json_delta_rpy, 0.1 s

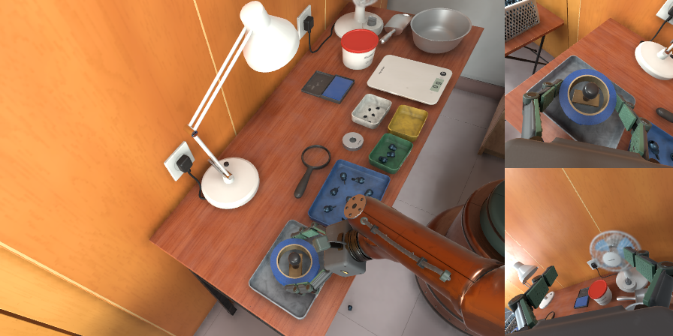R 506 -360 357, 96 26 -7, 22 -92 -31, 138. L 497 559 45, 64 29 -71, 42 -91 0, 111. Camera 308 780 837, 44 -40 -81, -81 -56 -16

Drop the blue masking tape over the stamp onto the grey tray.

{"left": {"position": {"x": 0.5, "y": -0.2, "z": -4.5}, "grip": 0.73}}
